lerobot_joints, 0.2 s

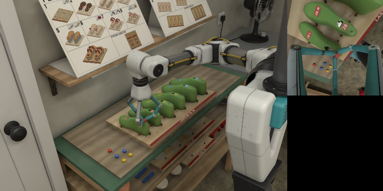R joints 78 33 -80 120 79 -97 -96, 499 -48 70, 0 0 -100, -100 0 0, 10, tips 0 -5 166, 13 7 167, -13 7 167. Torso joints 318. Base. Camera -148 606 785, 59 -61 -53, -74 -67 -5
{"j1.pos": 78.2, "j2.pos": 33.5, "j3.pos": -80.2, "j4.pos": 120.0, "j5.pos": 79.5, "j6.pos": -97.4, "j7.pos": -95.5, "grip.pos": 6, "thumb_x.pos": 0.0, "thumb_y.pos": -5.3, "thumb_z.pos": 166.4, "index_x.pos": 12.7, "index_y.pos": 6.9, "index_z.pos": 167.2, "middle_x.pos": -12.7, "middle_y.pos": 6.8, "middle_z.pos": 167.3, "t1.pos": 318.5, "forward.pos": 0.0, "left.pos": 0.0, "turn_left.pos": 0.0}

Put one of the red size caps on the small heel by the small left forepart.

{"j1.pos": 78.2, "j2.pos": 33.5, "j3.pos": -80.2, "j4.pos": 120.0, "j5.pos": 79.4, "j6.pos": -97.4, "j7.pos": -95.5, "grip.pos": 7, "thumb_x.pos": 0.0, "thumb_y.pos": -6.8, "thumb_z.pos": 166.4, "index_x.pos": 13.7, "index_y.pos": 7.4, "index_z.pos": 167.2, "middle_x.pos": -13.7, "middle_y.pos": 7.3, "middle_z.pos": 167.3, "t1.pos": 318.4, "forward.pos": -0.1, "left.pos": 0.1, "turn_left.pos": 0.0}
